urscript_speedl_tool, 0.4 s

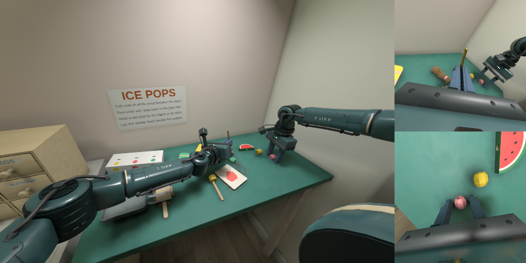R 344 384 468, -1 100 1, -19 -1 98, 41. L 135 309 474, 64 10 76, 74 -33 -58, 4. Base. Camera 399, 0 48 88, 100 0 0

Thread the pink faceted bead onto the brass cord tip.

speedl(in_tool([0.000, 0.000, 0.000, 0.00, 0.00, 0.00]), a=5) # right
rq_move(252) # right
speedl(in_tool([0.000, 0.000, 0.000, 0.00, 0.00, 0.00]), a=5) # left
rq_move(255) # left
set_base([0.000, 0.000, 0.000])
